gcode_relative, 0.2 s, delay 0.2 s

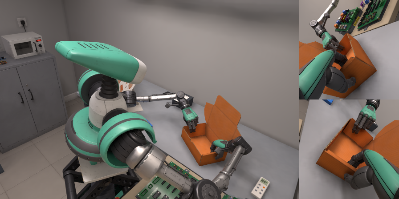R 534 -193 51, 3 4 -100, 17 99 4, 4, tips 15 39 123, 22 57 123, 6 58 123, -10 43 55, -22 42 50. L 538 29 51, 18 -35 -92, 25 92 -30, 16, tips 15 -29 123, 23 -61 123, 6 -59 123, -10 -43 56, -22 -41 51. Base. Camera -129 -663 843, 39 75 -54, 90 -44 5

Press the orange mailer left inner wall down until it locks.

T1 G91 G1 X0.0 Y0.0 Z0.0 A0.0 B0.0 C0.0 S0.0
T2 G91 G1 X0.3 Y0.1 Z0.5 A5.2 B-0.8 C1.4 S0.0
